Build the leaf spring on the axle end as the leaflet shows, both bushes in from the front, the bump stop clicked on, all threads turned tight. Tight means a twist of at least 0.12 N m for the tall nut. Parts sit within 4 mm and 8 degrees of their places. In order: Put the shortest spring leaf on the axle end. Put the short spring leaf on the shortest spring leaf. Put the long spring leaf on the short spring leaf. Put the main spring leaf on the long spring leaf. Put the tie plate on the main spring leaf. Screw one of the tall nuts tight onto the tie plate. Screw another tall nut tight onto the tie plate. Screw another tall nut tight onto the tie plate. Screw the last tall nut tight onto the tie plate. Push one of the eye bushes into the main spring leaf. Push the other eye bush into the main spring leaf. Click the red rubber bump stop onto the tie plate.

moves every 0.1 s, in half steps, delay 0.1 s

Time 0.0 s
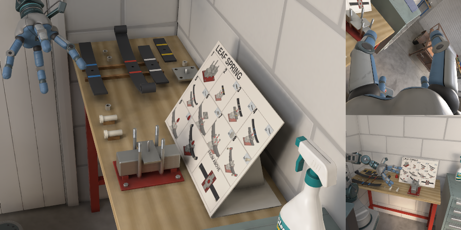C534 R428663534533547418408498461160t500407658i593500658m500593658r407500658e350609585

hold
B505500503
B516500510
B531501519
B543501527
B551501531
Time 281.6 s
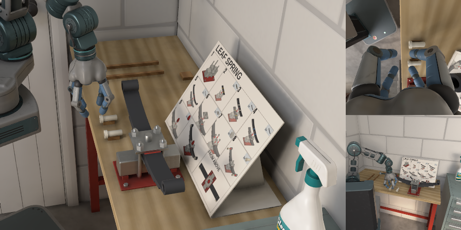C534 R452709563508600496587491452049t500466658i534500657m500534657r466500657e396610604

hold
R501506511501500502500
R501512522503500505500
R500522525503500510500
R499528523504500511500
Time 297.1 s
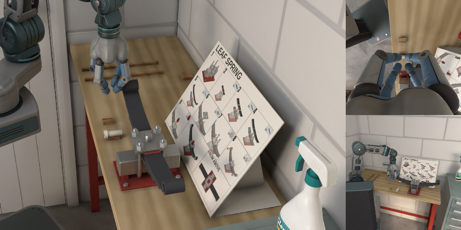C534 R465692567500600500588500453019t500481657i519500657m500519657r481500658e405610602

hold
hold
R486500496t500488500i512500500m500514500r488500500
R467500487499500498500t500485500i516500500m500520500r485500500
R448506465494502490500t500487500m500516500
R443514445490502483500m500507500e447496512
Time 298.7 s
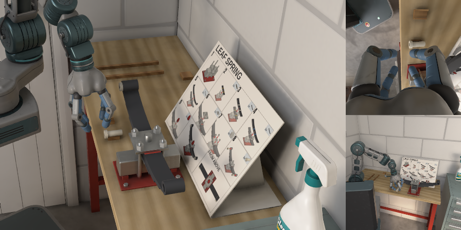C534 R456709546517598487586479453050t500466657i535500657m500535657r466500658e402610600

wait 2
R503506510505500504500
R507512517508500509500
R508522518513500518500
R507530517518500524500
R507532512515500519500
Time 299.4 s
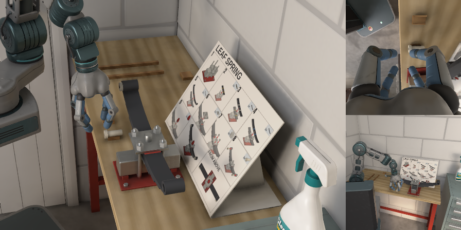C534 R457711549510599492587487452050t500466657i535500657m500535657r466500658e406610597

R505532509509500511500
R500528504
R501526502501500502500
R500524500
R500520500
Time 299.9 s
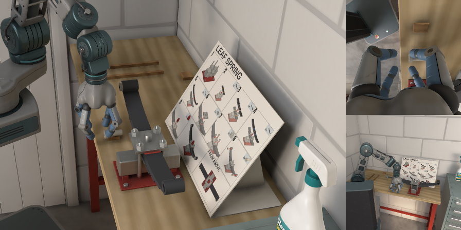C534 R457720551500600500588500452050t500466657i535500657m500535657r466500658e414613591

R500518500
R500516500
R500510500
hold
hold
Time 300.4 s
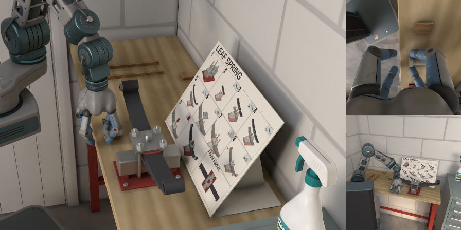C534 R457724551500600500588500452050t500466657i535500657m500535657r466500658e416614590

Rt500506500i494500500m500494500r506500500
Rt500510500i489500500m500489500
Rt500505500i495500500
Rt500505500i495500500m500495500r506500500
Rt500501500i497500499m500498499r503500499
Rt500504498i491500497m500494497r507500497
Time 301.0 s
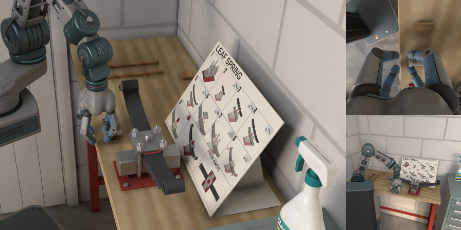C534 R457724551500600500588500452035t500473657i529500658m500527658r472500658e416614590

Rt500507497i487500494m500489495r510500495
Rt500507497i485500494m500486494r511500495
Rt500505498i486500494
hold
hold
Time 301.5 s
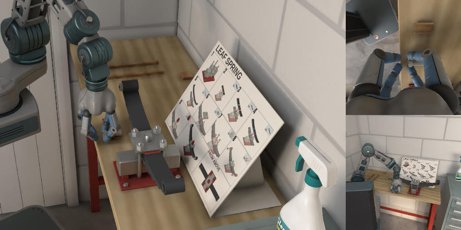C534 R457724551500600500588500452025t500481654i526500657m500526657r484500653e416614590

Rr501500500
Rr499500500
hold
Rr499500500
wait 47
R500498500
R500488500
R499476498
R499462489
R497454474
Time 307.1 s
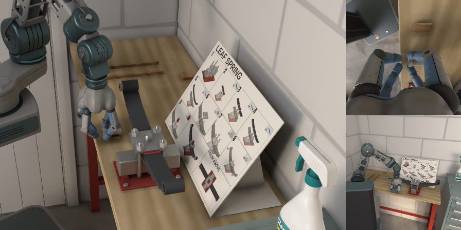C534 R457722551500600500588500452025t500482654i526500657m500526657r484500652e415614591

R494452448
R492454424
R493460410
R493466407
R497470405
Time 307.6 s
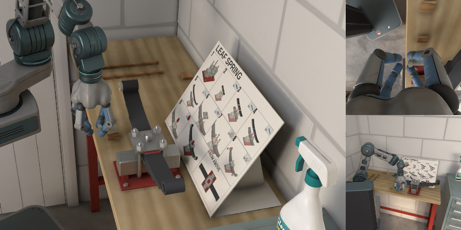C534 R455710536500600500588500452025t500482654i526500657m500526657r484500652e416613587

R500472403
R506474402
R513472405
R520472406
R527474406
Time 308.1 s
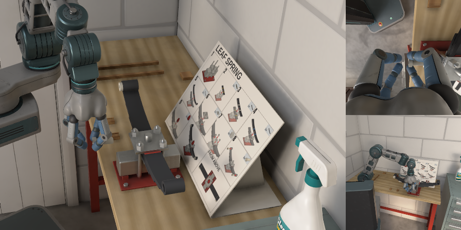C534 R456703513500600500588500452025t500482654i526500657m500526657r484500652e424616571

R534476410
R539478411
R545480413499500498500e539536423
R547484413
R549488417
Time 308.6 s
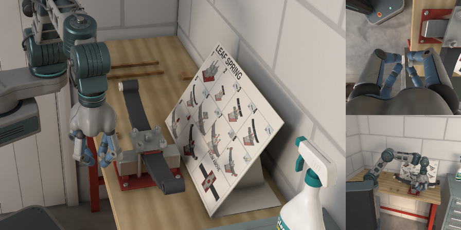C534 R464696489500600500588500452025t500482654i526500657m500526657r484500652e434623551

R551492416
R553494419
R552496425
R545498438
R540498452e511510434
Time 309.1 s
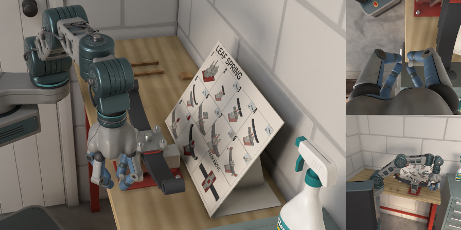C534 R479693465500600501588500452025t500482654i526500657m500526657r484500652e445633528

R533498470
R524500482
R515502494
hold
hold
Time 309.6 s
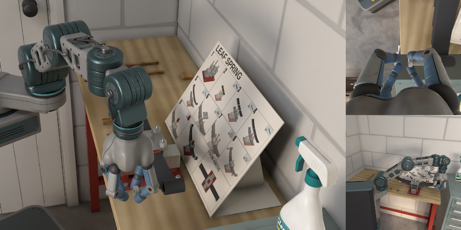C534 R487692457500600500588500452025t500482654i526500657m500526657r484500652e447636516

hold
hold
R502500499
R507500496502498495500e475462480
R508502502502494492500e456434472
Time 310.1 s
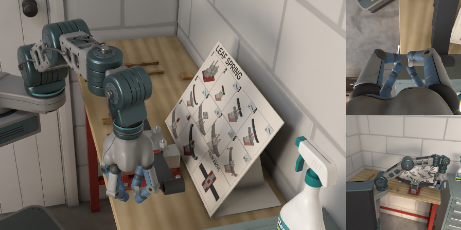C534 R487692457500600500588500452025t500482654i526500657m500526657r484500652e447635516

R503502505503496494500
R505500509
R514500508501500497500
R512502505
R509500504
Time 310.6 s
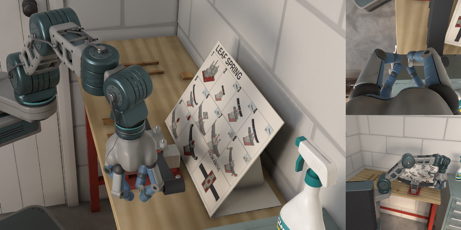C534 R489693458504600501589497454025t500482654i526500657m500526657r484500652e442627513

R512500505
R511500503m500488495
R508500502
R509500504
R512500505
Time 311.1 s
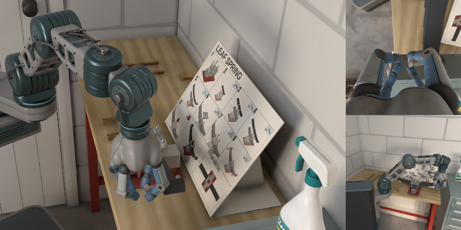C534 R492693459505600501589497454025t500482654i526500657m500526657r484500652e443628512

R511500503
R511500503
R512500505
R512500505
R509500504
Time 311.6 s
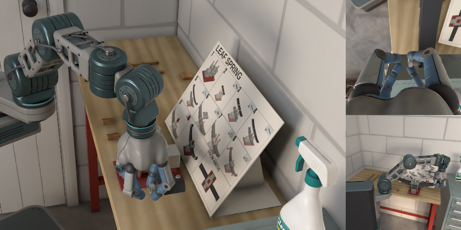C534 R495693460505600501589497454025t500482654i526500657m500526657r484500652e444630511

R509500504
R511500503
R511500503
R506500503
R502498503
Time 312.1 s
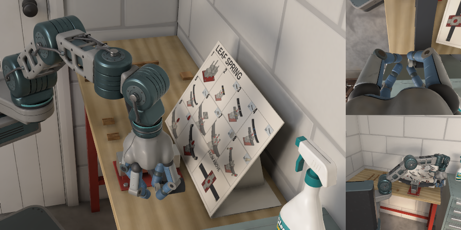C534 R498693460505600501589497454025t500482654i526500657m500526657r484500652e445631510

R500498500
hold
hold
R499500503
R498500501t500498500i489500495m500490495r498500501
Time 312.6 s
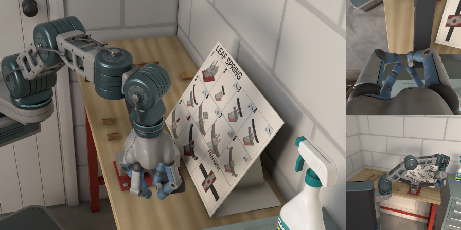C534 R498693460505600501589497454025t500482654i526500657m500526657r484500652e445631509

Rt500491502i497500498m500499498r490500503
Rt500484503i507500500m500508500r482500505
Rt500483503i511500500m500511501r480500504
Ri511500500m500511501r486500503
Ri507500500m500507501
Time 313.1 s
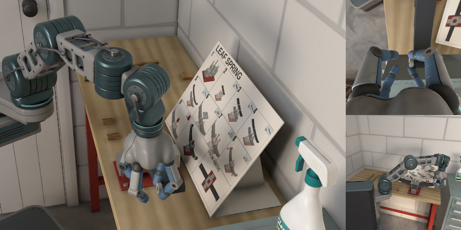C534 R498693460505600501589496454045t500468657i532500657m500531657r470500656e445631510

Ri502500500
Rm500501500
R497498499499500503500
R491498496498500504500m500499500
R486496496498500505500
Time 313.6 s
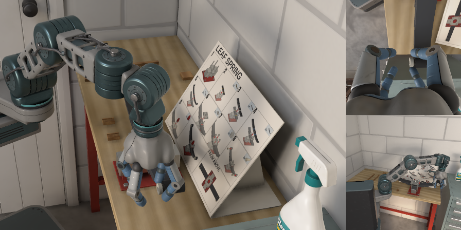C534 R498693460504600501589497454056t500462657i538500657m500538657r463500658e445631510

R484494495498502505500e510500522
R485496495498502504500e511496519
Re508498514
R501498502499500503500
hold
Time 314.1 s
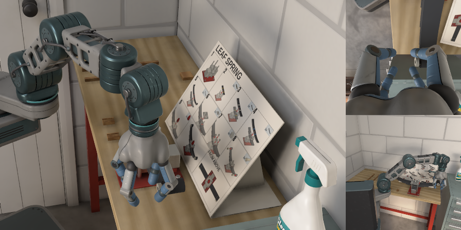C534 R494692460501600500588499453056t500462657i538500657m500537657r463500658e447630514

Rt500512500i489500500m500488500r512500500
hold
R498500501t500512500i489500500m500488500r513500500
Rt500505500i489500500m500494500r506500500
Rt500505500i496500500m500495500r506500500
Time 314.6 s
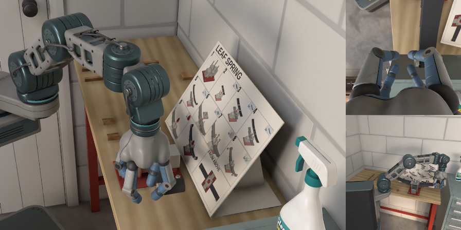C534 R495692460500600500588500453036t500473657i529500657m500528658r472500658e448631515

Rt500505500i495500500m500495500r505500500
Rt500504499i495500498m500494498r506500498
Rt500512494i481500491m500481490r519500490
Rt500504498i495500498m500494497r506500497
Rt500508496i489500494m500488494r513500494
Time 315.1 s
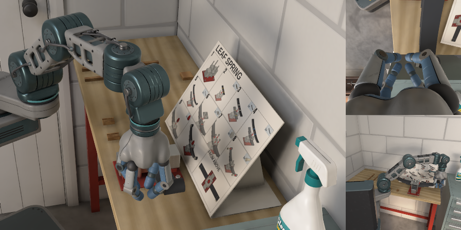C534 R495692460500600500588500453015t500482656i517500655m500517655r484500655e448631515

R503500501t500510495i486500491m500484491r516500491
R505500502t500494503i508500504m500508504r492500504
R508500502i509500506m500509505
R511500503t500493504
R511500503
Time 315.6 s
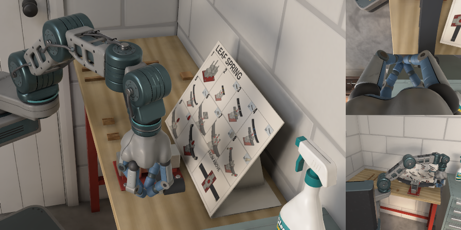C534 R495692460500600500588500453013t500483656i515500655m500515655r486500655e449632515

R509500504
R506500503i501500500
hold
hold
hold
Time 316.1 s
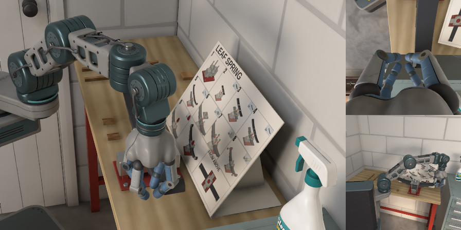C534 R498692460500600500588500453020t500480658i520500658m500519657r481500657e450633514

R486498496t500488500i512500500m500513500r488500501
R473496497499500498500t500485500i515500500m500520500r484500501
R463488512495500496500m500515500r486500500
R463480532492500493500m500507500
R471468562482500485500m500500499
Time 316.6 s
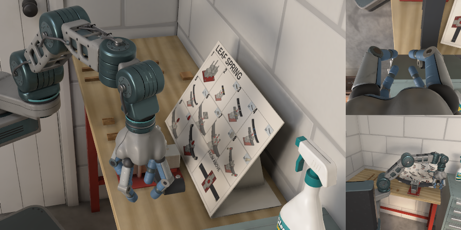C534 R492691462502600498588497453050t500466658i533500658m500535658r467500658e447628518

R476462583475500477500m500499500
R480460599470500471500
R482462602472500470500
R488464608479500475500e423466640
R491462613489500481500
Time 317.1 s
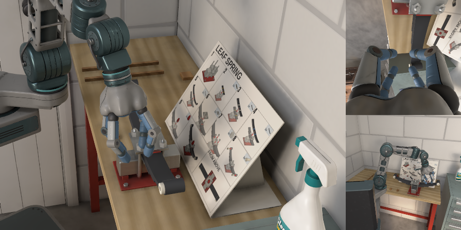C534 R487681484525593475584466457050t500465658i535500658m500535658r465500657e430610553

R494464619500498488500
R497468621506498494500
R500474622511498499500
R500478622512498498500
R501482624512498498500
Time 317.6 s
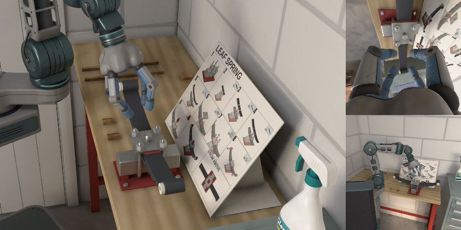C534 R487673512534591475581458458050t500465658i535500658m500535658r465500657e415609580

R504488624513498499500
R507496625513496499500
R510504623512496498500
R513510624514498497500
R518518621514498497500
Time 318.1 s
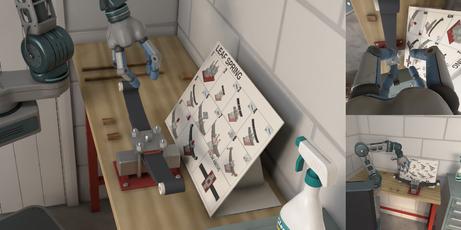C534 R489671549538592486580460456050t500465658i535500658m500535658r465500657e403611593

R525530617512496498500
R529540612512496498500
R537552606514498497500
R545560596513498495500
R551570586510496494500
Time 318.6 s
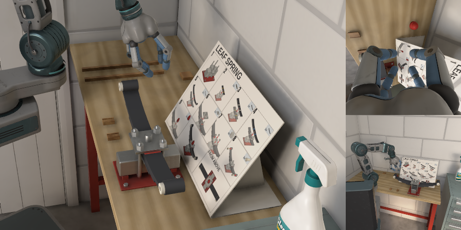C534 R497681579540591497580463452050t500465658i535500658m500535658r465500657e400610595

R552576576509498492500
R550574559508498493500
R545566543504498495500
R539556528
R531546519501500497500
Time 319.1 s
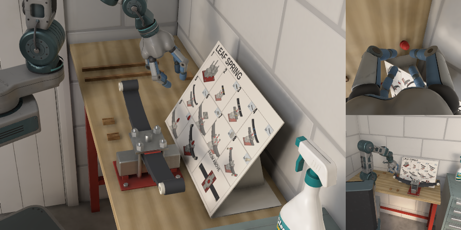C534 R510700595544590503579463452050t500465658i535500658m500535658r465500657e416608595

R524536509
R516526505
R509514500
R503506498
hold
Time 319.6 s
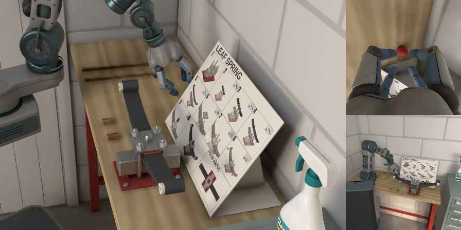C534 R515707598545589503579462451050t500465658i535500658m500535658r465500657e425609595

hold
hold
R513502502499500507500
R525508504498500517500
R532514505497500531500
R531516503497500543500
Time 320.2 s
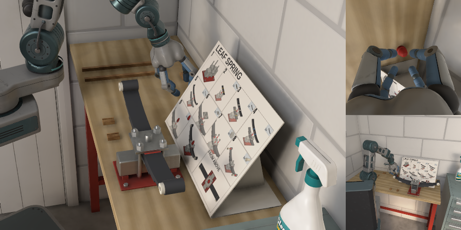C534 R517708598540592503581467452050t500465658i535500658m500535658r465500657e430610595

R527520503496500546500
R524524502497500543500
R517528502497500531500
R512530500499500519500
R505530502
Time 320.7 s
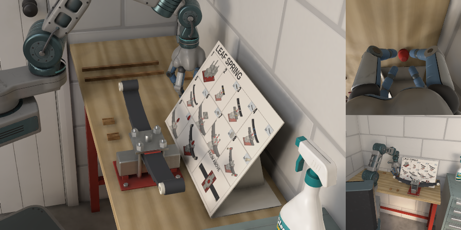C534 R523714598504600500588497452050t500465658i535500658m500535658r465500657e454621594

R502526503
R500524500
R501522497
R501522497
R500520500
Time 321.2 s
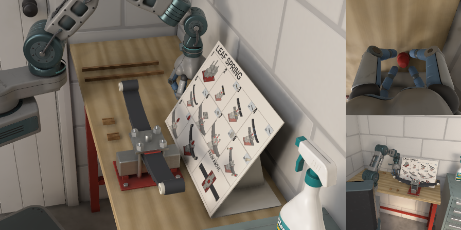C534 R523721599500600500588500452050t500465658i535500658m500535658r465500657e458624594

R498512501
hold
hold
hold
Rt500506500i494500500m500494500r506500500
Rt500512500i488500500m500488500r512500500
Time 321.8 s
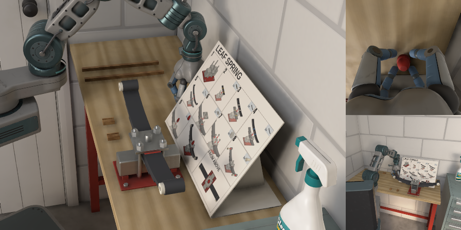C534 R523724599501600500588500452050t500465658i535500658m500535658r465500657e459625594

Rt500512500i488500500m500487500r512500500
Rt500505500i495500500m500494500r506500500
Rt500505496i490500494m500489494r510500494
Rt500516490i475500485m500474484r526500485
Rt500525484i463500474m500461473r538500474
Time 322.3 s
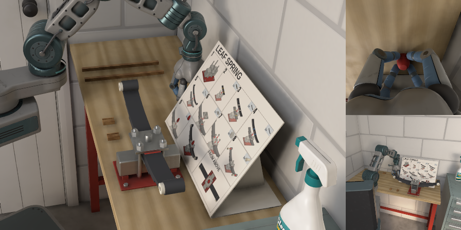C534 R523723599501600500588499452032t500475658i525500658m500526659r474500658e459625594

Rt500522487i467500478m500464476r535500477
Rt500518490i471500482m500469480r531500481
hold
hold
R500488500
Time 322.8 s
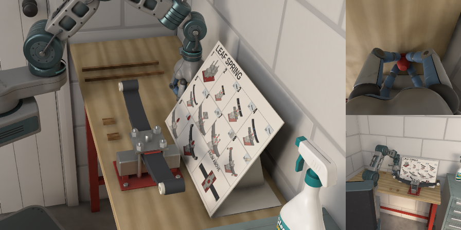C534 R523724599501600500588499452027t500478655i522500656m500524656r476500656e459625594

R500474500
R500464500
R497458502501502497500
R484444512501506490500
R467430519503510480500
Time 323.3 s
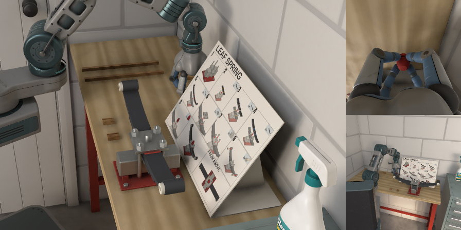C534 R523715599503600500587498451027t500478655i522500656m500524656r476500656e456623594

R448420518505514468500
R438420508507516459500
R436426484507518459500
R442432455507520464500t500518491
R455438424505522476500
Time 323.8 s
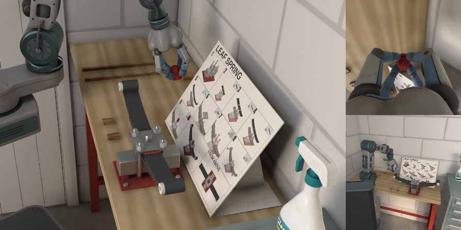C534 R509695599534594503575474439027t500477655i522500656m500524656r476500656e424609596

R464444403501526490500t500521489i467500479m499465477r535500477
R472454390500528500500t500524486i464500474m499461472r539500472
R477464382501530502500t500526484i460500470m499458468r542500468
R480472376501530502500
R482480375500530504500t500524486i463500474m499460471r539500472
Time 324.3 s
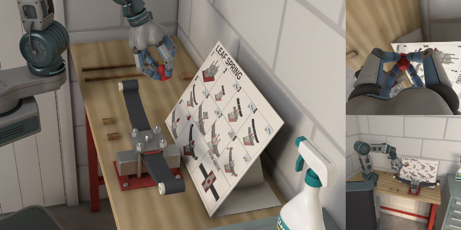C534 R501683572542591495555470422027t500478655i522500655m500524656r476500656e406609594

R486488374500530509500t500521488i467500478m499464475r536500476
R488498373502528515500t500519490i470500481m499467478r532500479
R491504379506526527500t500518491m499468479r532500480
R493510387512522537500t500519490m499467478r533500479
R497516398516518539500t500518490m499468479r532500479
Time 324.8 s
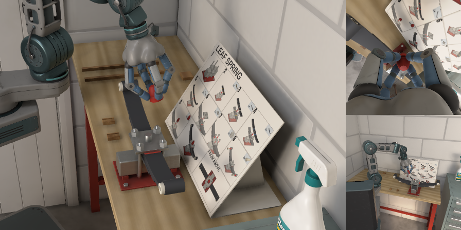C534 R496681540525596489538480410027t500478655i522500656m500524656r476500656e416608585

R496522408515516535500t500520489i468500479m499465476r535500477
R495524427511512524500t500519490i470500481m499467478r533500479
R496524445508508514500m499467478
R498522464504506507500t500517491i472500483m499469480r531500481
R499522478502504503500m499469480
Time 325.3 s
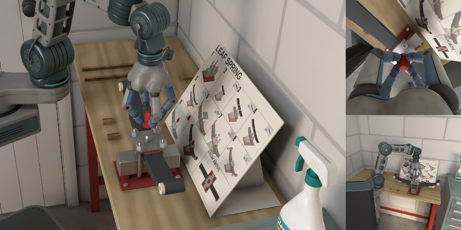C534 R495687520501600500530499404027t500478655i522500656m500524656r476500656e436611563

R500514491m499469480
hold
hold
hold
R500500500
hold
